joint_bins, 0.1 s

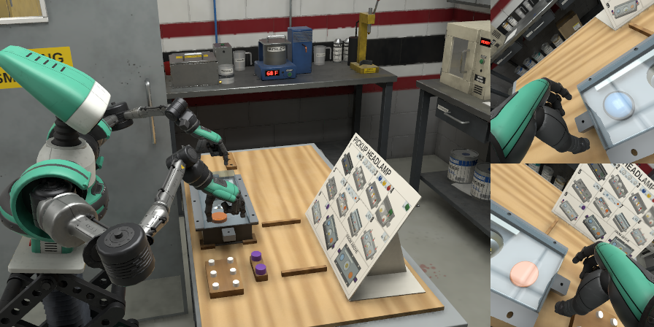R joints 96 59 -75 131 62 -83 73, 468 -123 119, 1 10 -99, 100 1 1, 52, tips 15 1 125, 15 92 126, 6 44 74, -10 40 66, -21 39 60. L joints 78 77 -55 131 67 -79 54, 468 239 123, 1 -5 -100, -100 0 -1, 52, tips 15 -1 124, 15 -93 125, 6 -43 74, -10 -40 66, -21 -39 59. Torso joints 208. Base. Camera 348 -1269 773, 14 91 -40, 99 -17 -3

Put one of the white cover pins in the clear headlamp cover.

128 133 127 129 130 134 120 136 128 129 128 128 126 128 128 128 128 128 128 128 128 128 128 128 132 129 127 133 132 120 138 128 128 128 128 128 128 128 128 128 128 128 128 128 128 128 128 128 128 128
